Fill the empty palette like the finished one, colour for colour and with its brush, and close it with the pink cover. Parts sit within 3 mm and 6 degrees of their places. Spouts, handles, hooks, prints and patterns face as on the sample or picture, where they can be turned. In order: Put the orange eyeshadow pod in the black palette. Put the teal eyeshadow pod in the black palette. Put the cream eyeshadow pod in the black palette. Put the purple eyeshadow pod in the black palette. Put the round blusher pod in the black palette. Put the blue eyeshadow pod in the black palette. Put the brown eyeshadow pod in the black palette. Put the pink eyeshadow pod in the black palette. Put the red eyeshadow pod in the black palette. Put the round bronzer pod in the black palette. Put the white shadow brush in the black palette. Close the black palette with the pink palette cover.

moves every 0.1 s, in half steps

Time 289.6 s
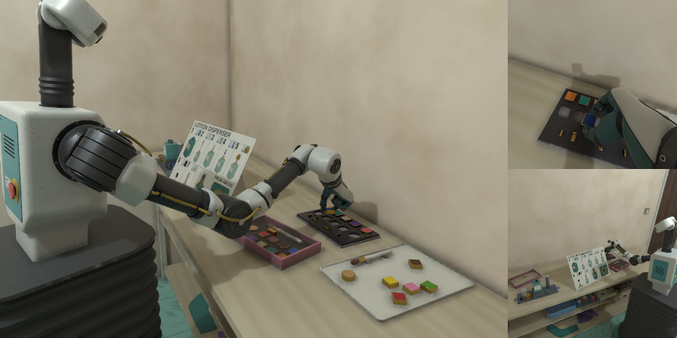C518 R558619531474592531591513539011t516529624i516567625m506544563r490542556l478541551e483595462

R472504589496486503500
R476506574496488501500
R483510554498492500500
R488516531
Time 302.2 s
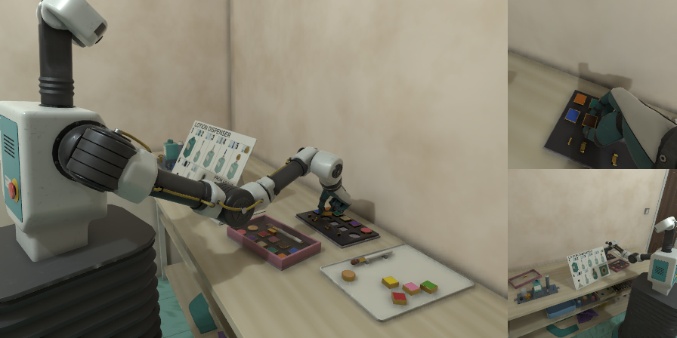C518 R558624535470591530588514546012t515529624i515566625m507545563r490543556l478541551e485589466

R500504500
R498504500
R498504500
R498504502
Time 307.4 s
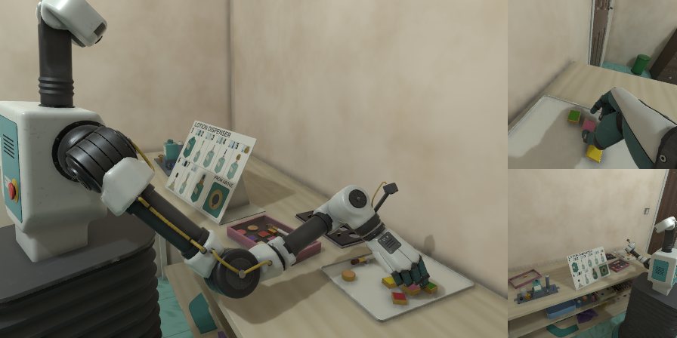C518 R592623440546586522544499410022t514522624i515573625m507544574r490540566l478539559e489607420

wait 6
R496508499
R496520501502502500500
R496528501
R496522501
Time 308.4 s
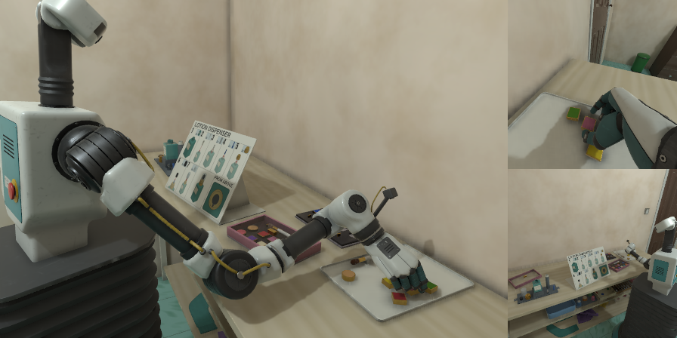C518 R592626440545586522543500410022t514522624i515573625m507544574r490540566l478539559e488608420

R496512499
hold
hold
Rt500504500i500495500
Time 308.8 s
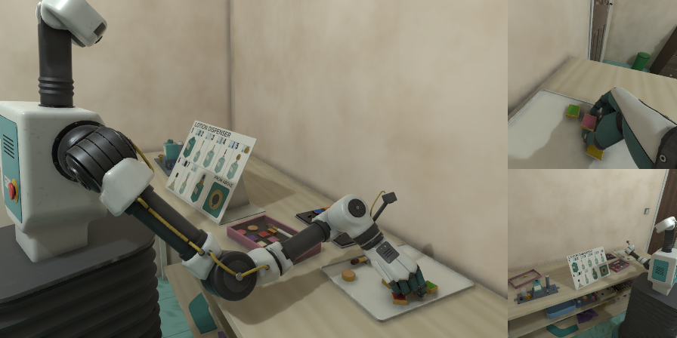C518 R591629440546586522543500410022t514522624i515573625m507544574r490540566l478539559e487608420

hold
Rt500504500
Rt500504500i500495500
Ri500495500
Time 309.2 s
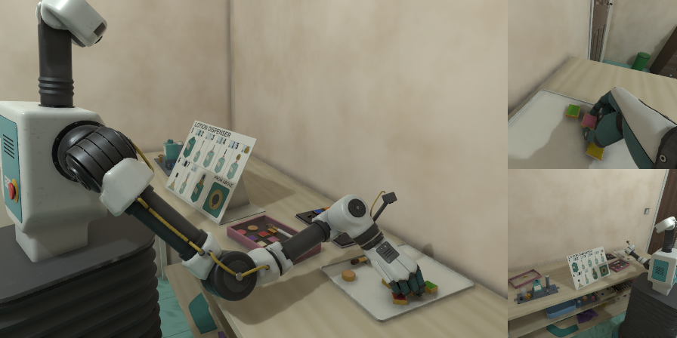C518 R591629440545586522543500410014t515526624i515567625m507544574r490540566l478539559e487608420

Rt500504500
Rt501503499i501497499
Rt501508498i501492498m500500498r500500498l501501498
Rt501513496i502487496m500500497r500500497
Ri502487496l501501497
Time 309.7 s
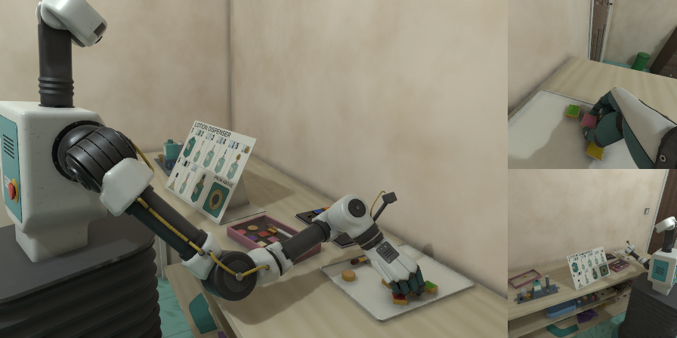C518 R591629440546586522543500410012t515527624i515566625m507544572r490540564l479540558e487608420

Rt501514496i502486496m500500497r500500497
Rm500500497r500500497l500500498
Rt501514497m500500497l500500498
Rm500500497r500500497l500500498
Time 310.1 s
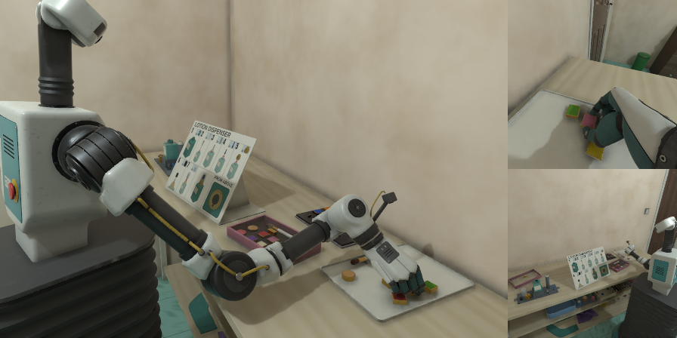C518 R591629440546586522543500410012t515528624i515565625m507544568r490540561l479540555e487608420

hold
Rm500500497r500501497l500501498
R498488502
R498474504m500500497r500501498l500501498
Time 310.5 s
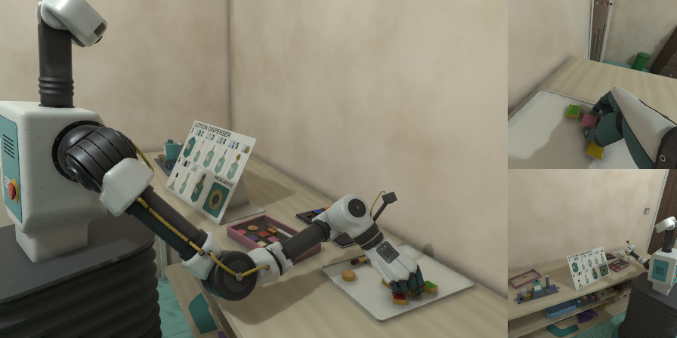C518 R591629440545586522543500410012t515528624i515565625m507544566r490541558l479541553e487608420

R494460511500494500500
R488454527500484502500m500501498r499501498l500501498
R482460544498474504500
R478474560498466504500
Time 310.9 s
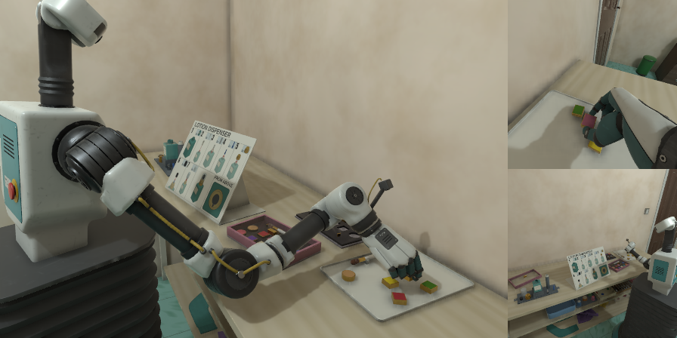C518 R590621445542587525551500414012t515528624i515565625m507545563r490542556l478542551e488607421

R477486570498460504500
R477490572498460504500
R477490572497460506500
R476488574497460506500
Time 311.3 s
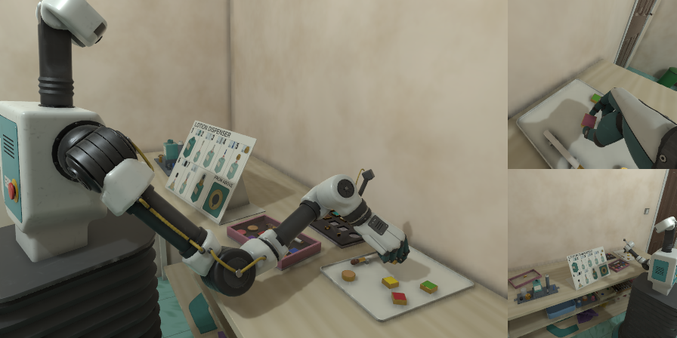C518 R585619460531589534573501431012t515528624i515565625m507545563r490542556l478542551e486609425

R477490572497460506500
R477490572499460504500
R476492574499458506500
R476494574497460506500
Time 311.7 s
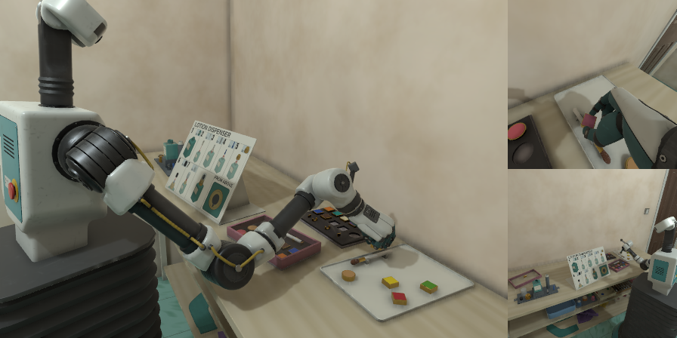C518 R581618473519590539587503451012t515528624i515565625m507545563r490542556l478542551e486609431

R476494574497460506500
R474496573498460504500
R477494572499460504500
R477496572497460506500
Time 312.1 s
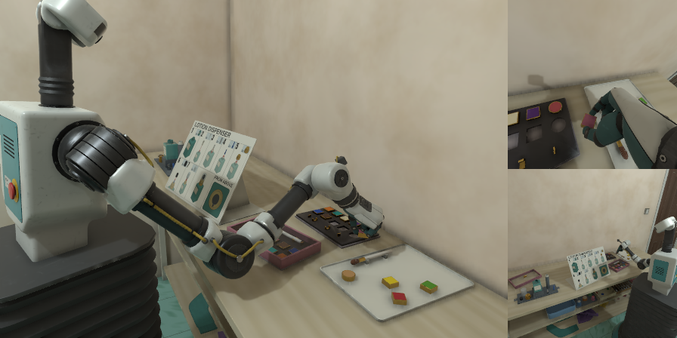C518 R575618490502592540598506481012t515528624i515565625m507545563r490542556l478542551e485607439

R476496574497460506500
R476498574498460504500
R476500576499460504500
R476500574499460506500
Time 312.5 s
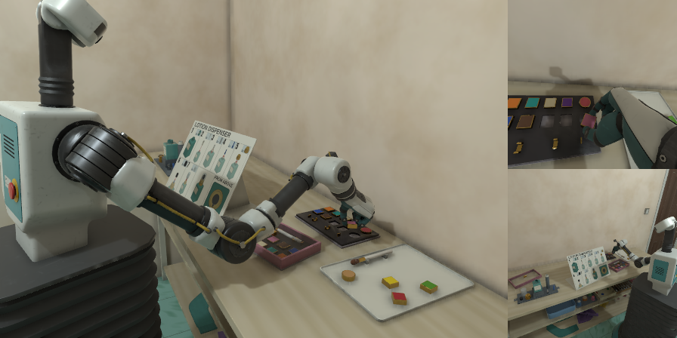C518 R571619505488592537599509509012t515528624i515565625m507545563r490542556l478542551e486602448

R476500576497460506500
R476500576498462504500
R477502570498464504500
R480506558499468504500
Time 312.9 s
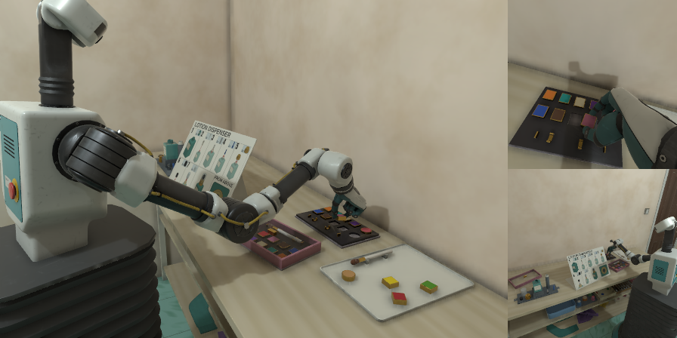C518 R566620520475592530593513535012t515528624i515565625m507545563r490542556l478542551e488594457

R484510542499476504500
R489516525500486502500
R493512511
R496506503
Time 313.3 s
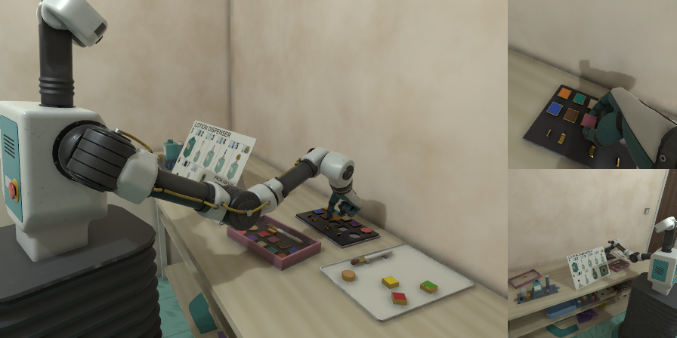C518 R564623526470592526587516546012t515528624i515565625m507545563r490542556l478542551e488589461

R498498500
hold
hold
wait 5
R498500498498498500500
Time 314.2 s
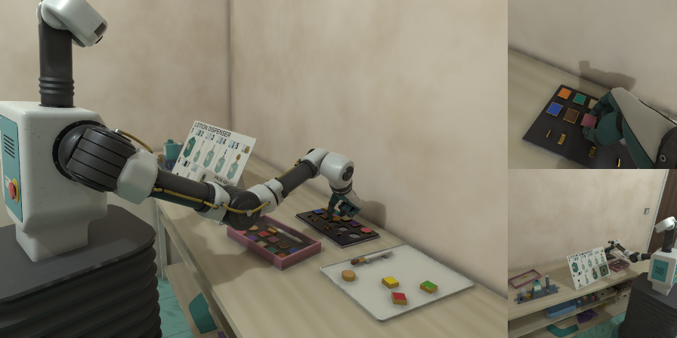C518 R564623526470592526588515546012t515528624i515565625m507545563r490542556l478542551e488589461

R498504498
R498504498498498500500
R498504500
R498504500
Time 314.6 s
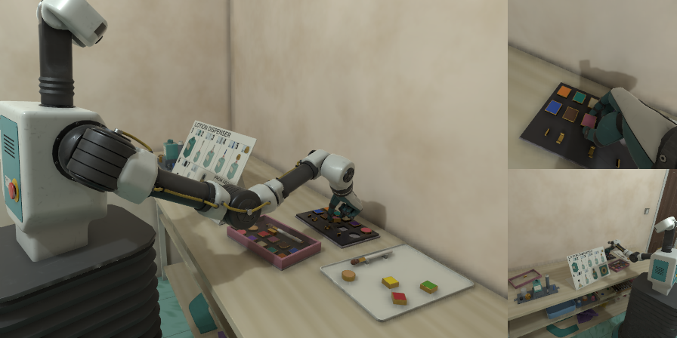C518 R564625526470592525587516547012t515528624i515565625m507545563r490542556l478542551e489588461

R498504502
R498500504
R499498504
R499496504502500498500
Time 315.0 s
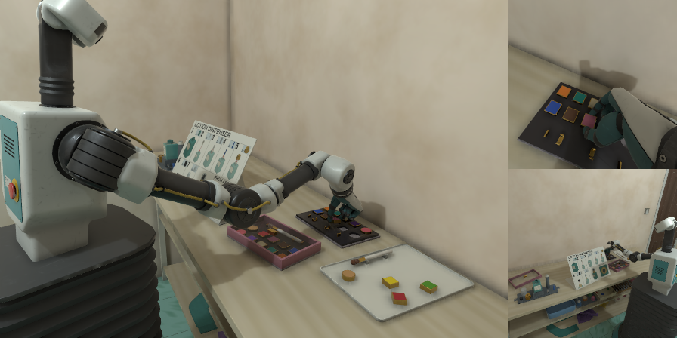C518 R564626526470592525587516547012t515528624i515565625m507545563r490542556l478542551e489588462

R498498502506500497500
R496500499515500496500
R497502496523500493500t501511497i502490497r500501500
R495502493525500493500t500504499i500497499
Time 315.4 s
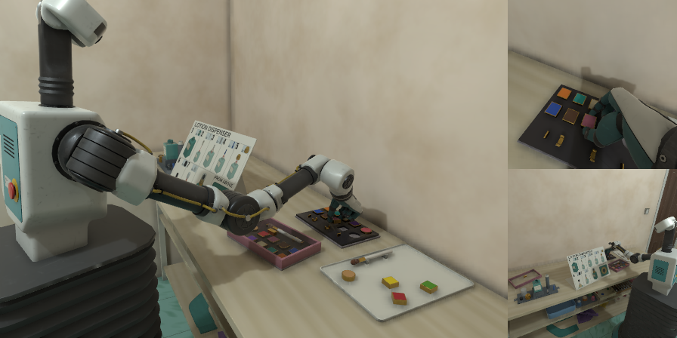C518 R565627526472590533587509548013t515527624i515565625m507545563r490542556l478542551e488593458

R495502491523500493500t500499500i500501500r500499500
R495502493515500496500t500497500i500503500r500499500
Rt500497500i500503500
hold
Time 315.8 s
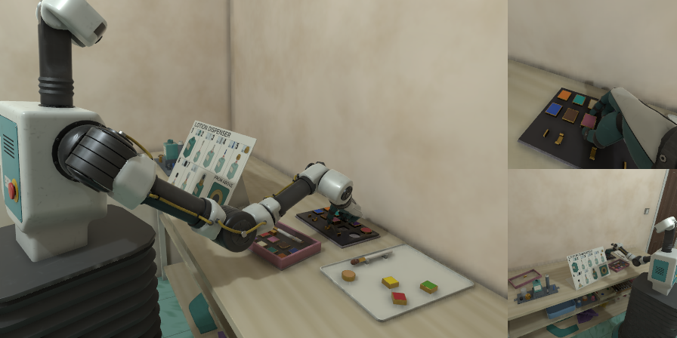C518 R564627526475587543587501548016t515526624i515568625m507545563r490542556l478542551e486599453

hold
R496500499500500500500i500501500
Rt499497500
Ri500502500
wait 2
Rt499497501
Rt500502500i500498500m499499511r500499510l501497509
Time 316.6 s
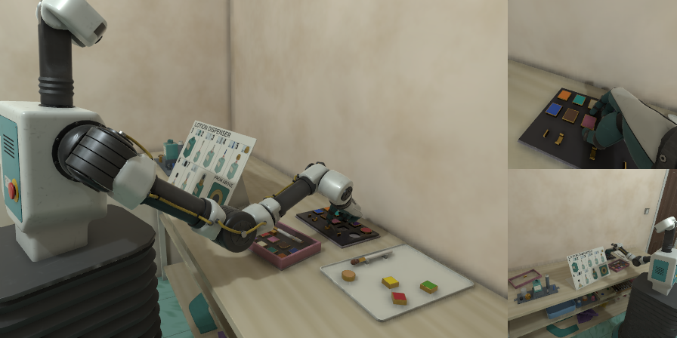C518 R564627526475587543587501548018t515524624i515570625m507545563r490542556l478542551e486599453

Rt500508499i501492499m499499509r500499508l501497507
Rt501514497i502487497m500500504r500500503l501499503
R496492499t500511498i501490498m500500497r500500497l501501498
R496478498t499505499i500496499r500500497
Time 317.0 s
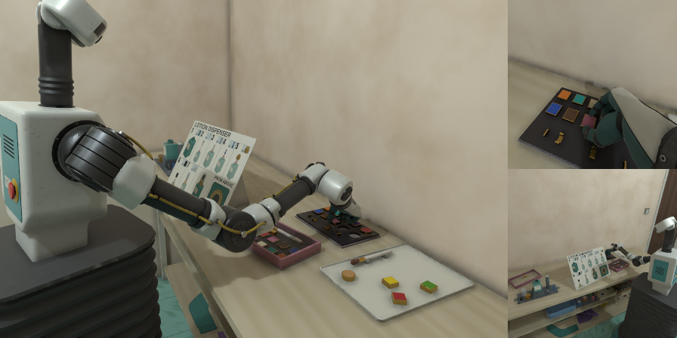C518 R564627525475587543587501548011t516529624i516566624m506544569r490541561l479540556e486599453

R500466484496502499500t500501500i500498500m500499500r500500501l500499500
R502462466488506496500t500496501i500502501m500500502r500500502l500499502
R507466442480512495500t501492501i500506501
R512474421474514495500t500492501i500507501m500501503r500500502l500500502
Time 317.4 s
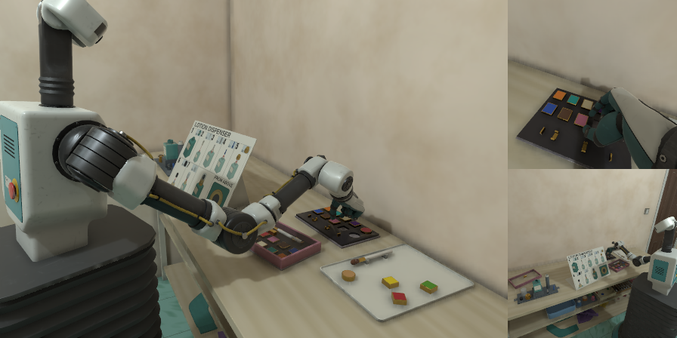C518 R565622521478589539589502546009t516530624i516565625m506543569r490540562l479539556e487599451

R514482407471516494500t499493500i499506500m500499503r500500502l500500502
R517486403469518494500t499496500m500499503r500500502
R515488403467518494500m500500503r500500502l500500502
R517488403467518494500r500500502
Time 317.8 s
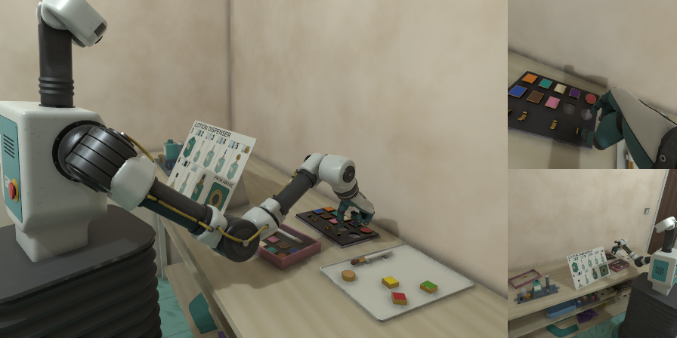C518 R569619499486597520594507532020t515522624i515572625m506543573r490540565l479539559e488601445

R515490401467518494500
R515492401466518496500
R517492403467518494500
R517494403467518494500
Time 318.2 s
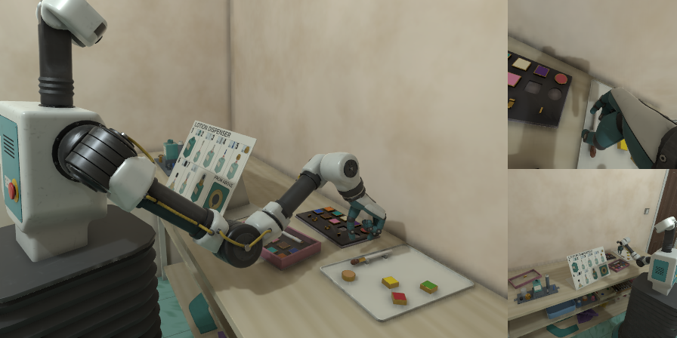C518 R573618479491600499598509518021t515522624i515572625m506543574r490540566l478539559e490602440

R517498401467518494500
R517498403467518494500
R517500401465518493500
R517500403467518494500
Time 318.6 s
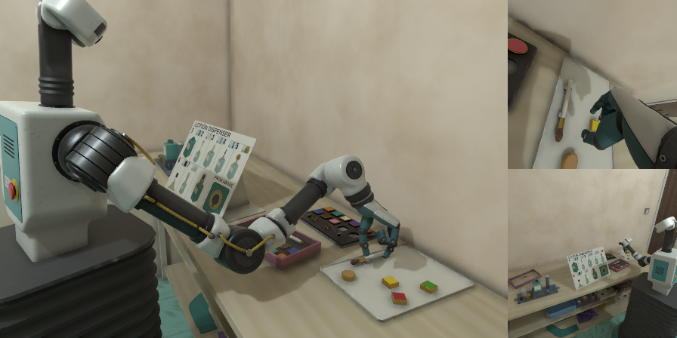C518 R577618458494597477600507504021t515522624i515572625m506543574r490540566l478539559e491602434

R517502403467518494500
R516502409471518494500
R512504423474514495500
R510508437476512495500
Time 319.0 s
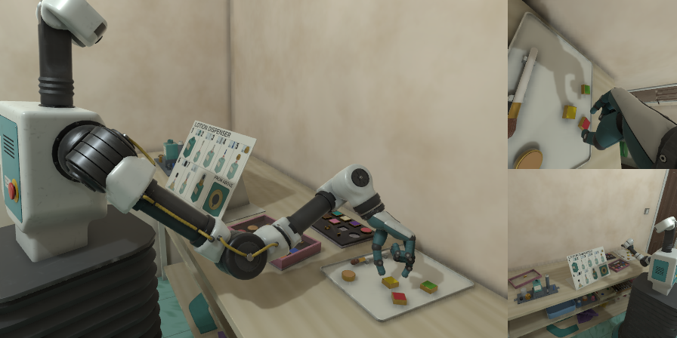C518 R581619439493591459600503490021t515522624i515572625m506543574r490540566l478539559e492602428

R506512456482508496500
R501516476490506499500
R500514488
hold
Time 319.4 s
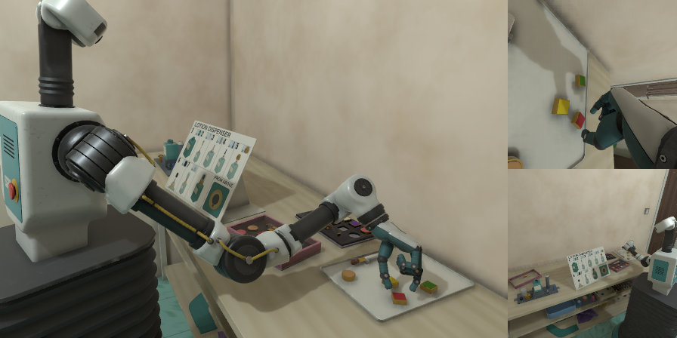C518 R582623432492587451599501486021t515522624i515572625m506543574r490540566l478539559e492603427

hold
hold
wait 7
R496506499500500498500
R496518499
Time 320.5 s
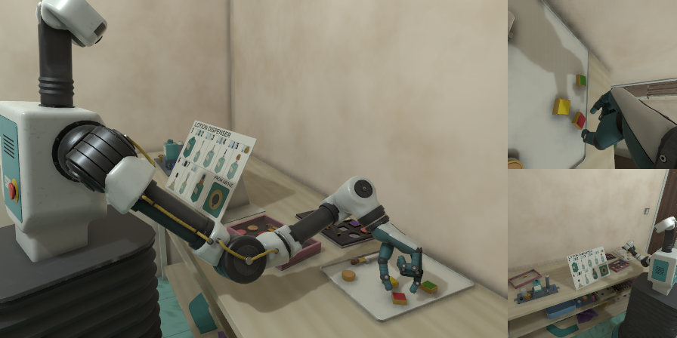C518 R582623432493587451599501486021t515522624i515572625m506543574r490540566l478539559e492603427

R496524499500500498500
R496520499
R496512501
hold
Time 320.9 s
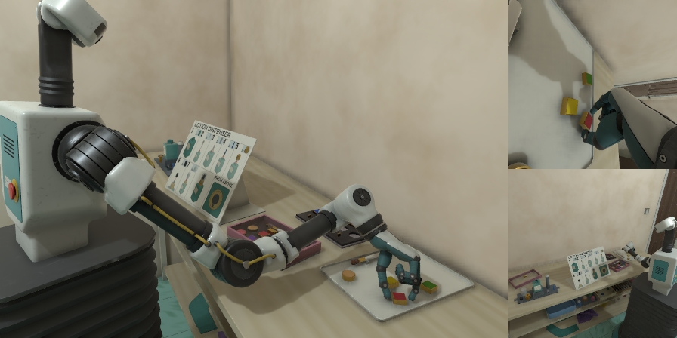C518 R582628432494587452599500486021t515522624i515572625m506543574r490540566l478539559e490605426

hold
Rt500504500i500497500
hold
Rt500504500i500497500
Rt500503500i500497500
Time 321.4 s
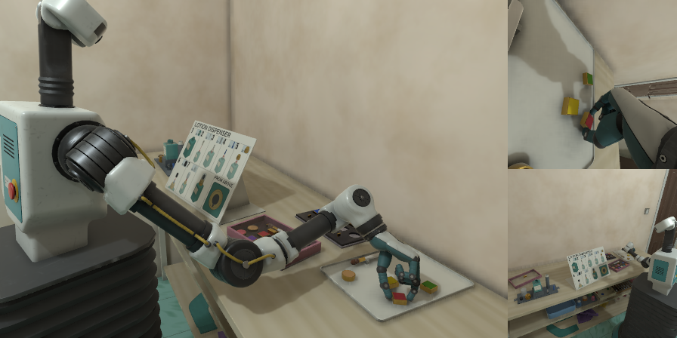C518 R582628432494587452599500486015t515526624i515569625m506543574r490540566l478539559e490605426

Rt500503500i500497500
Rt500503500i500496500
Rt500503500
Rt500503499
Rt500509498i501492498m500500497r500500497l501500498
Rt501513496i502487496
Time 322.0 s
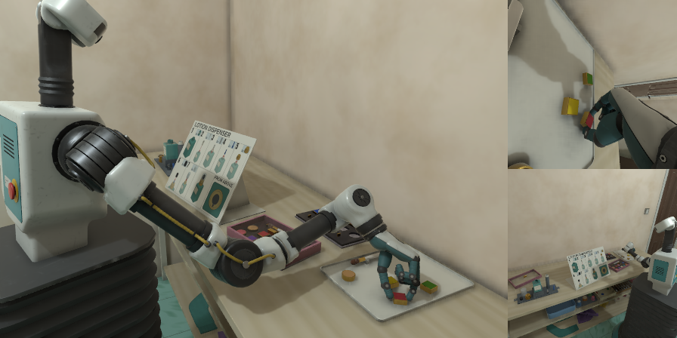C518 R582628432494587452599500486012t515528624i515567625m507543573r490540566l479539559e490605426

Rm500500497r500500497l501501497
Rt501513497i502487497m500500497r500500497l501500497
Rm500500497r500500497
Rm500500497r500500497l500500498
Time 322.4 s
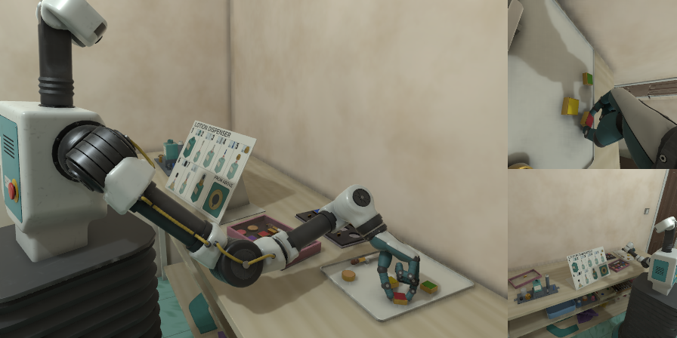C518 R582628432494587452599500486011t515529624i516566625m507544569r490540561l479539556e490605426

Rm500500497r500500497l500500498
R498496500
R498488500m500500497r500501497l500501498
R498474502
R496460518500496500500
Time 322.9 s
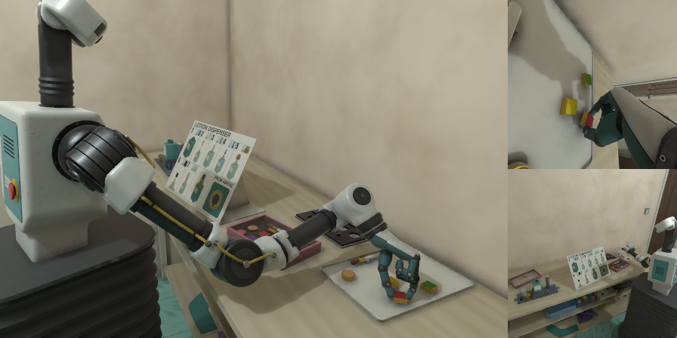C518 R582627432493587452599500486011t515529624i516567625m507544565r490541558l479540553e491604426

R490452543502490502500m500501498r499501499l500501499
R485458573503484504500
R479470596503480504500
R477484612505476507500m500501499r500501499l500501499
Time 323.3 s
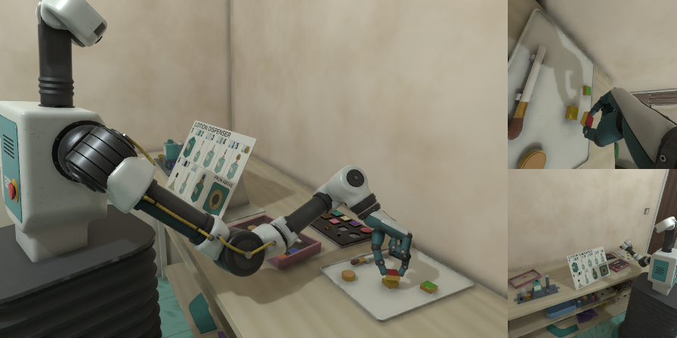C518 R580619446496588453600502496012t515529624i516567625m507545563r490542557l478541552e491602435

R477488614505476507500
R479488614505476507500
R477490616505474507500
R477492616505474507500
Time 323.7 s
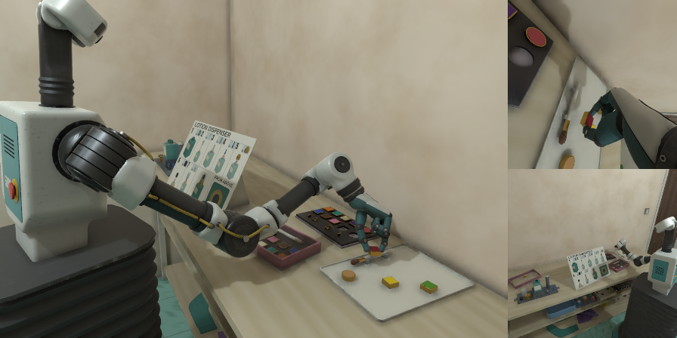C518 R576618469500589455599507513012t515529624i516567625m507545562r490542556l478542551e487599450

R477494616505474507500
R477498616505476505500
R477500616505474505500
R477500614505476507500
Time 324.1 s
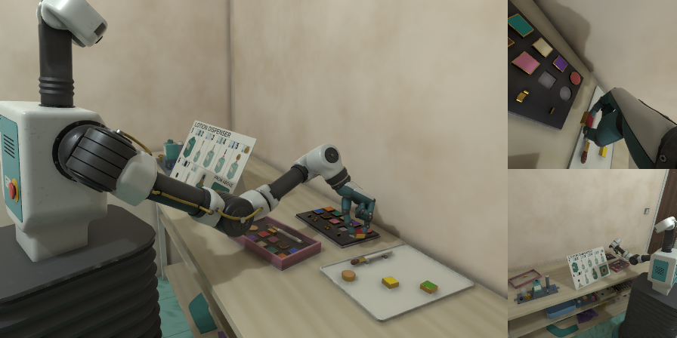C518 R572618493503591458595511531012t515529624i516567625m507545562r490542556l478542551e484593463

R480500608505476507500
R481504600505478505500
R483508585505482505500
R486512561504486502500
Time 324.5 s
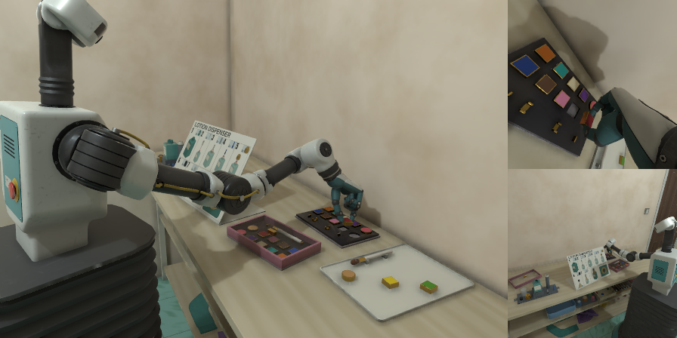C518 R569620513505592461588514545012t515529624i516567625m507545562r490542556l478542551e482583473

R489516535
R494516515502496500500
hold
Rt502513496i501487496r500501500
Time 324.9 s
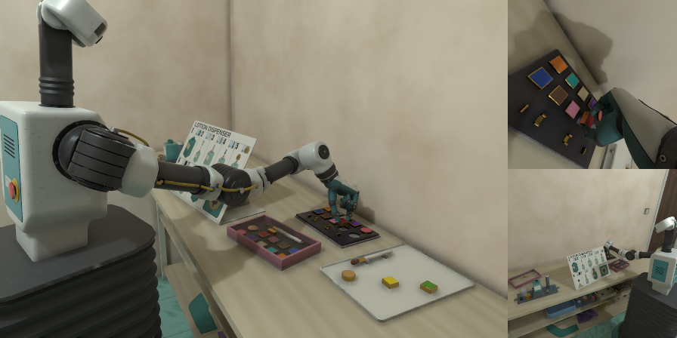C518 R568623518506593463586514549012t515529624i516567625m507545562r490542556l478542551e482580475

hold
hold
hold
hold
hold
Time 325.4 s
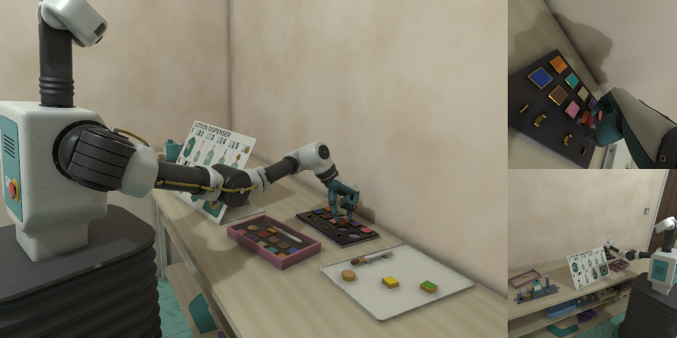C518 R568623518506593463586514549012t516529624i515566625m507545562r490543556l478542551e482580475

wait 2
R494500497500496500500
R495504495500492500500
R497506496
R498504498
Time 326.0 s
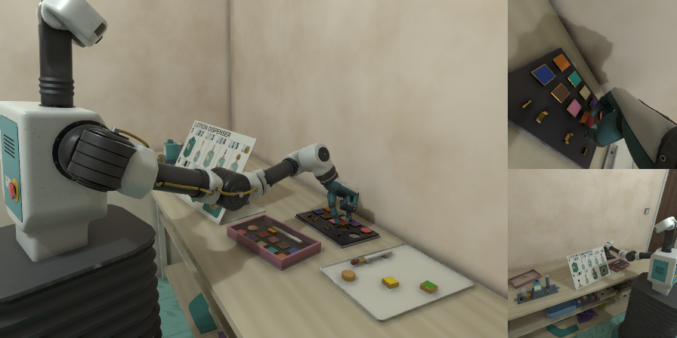C518 R568624518507593463585514552012t516529624i515566625m507545562r490543556l478542551e482582474

R498506498
R500504498
R502500496
R502496496
